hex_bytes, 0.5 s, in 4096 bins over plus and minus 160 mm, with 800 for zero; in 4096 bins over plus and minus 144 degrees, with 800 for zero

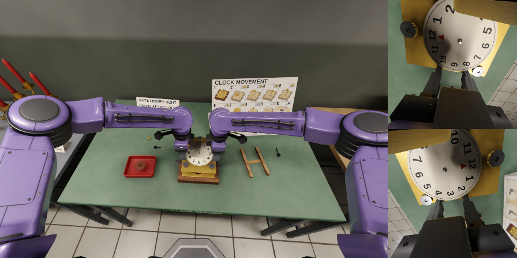R 93 596 360, 1 100 -1, 6 1 100, 44. L -45 596 368, -1 100 0, -5 0 -100, 44. Base. Head 0 50. Camera 696, 0 77 64, 100 0 0

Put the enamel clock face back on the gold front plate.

7A17F88248008008008907A3805825800800800895800800800800800
